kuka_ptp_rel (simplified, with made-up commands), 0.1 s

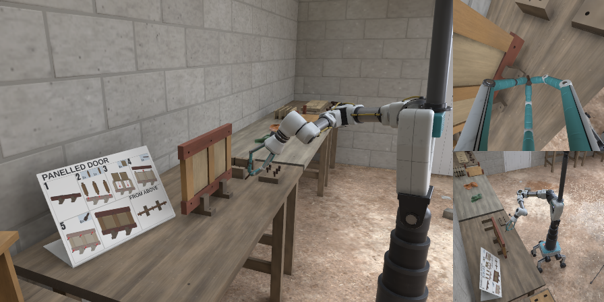R joints 83 32 -94 121 42 -81 -98, 635 5 934, 58 10 -80, -79 -16 -59, 7, tips 0 -9 198, 9 6 198, -8 5 198. Torso joints 328. Base. Camera -79 1221 1439, 55 -79 -28, -82 -57 0

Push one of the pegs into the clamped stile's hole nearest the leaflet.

PTP_REL {A1 -1.47, A2 -2.97, A3 -2.18, A4 -1.14, A5 -6.76, A6 -1.24, A7 3.02}
GRIP(27.2)
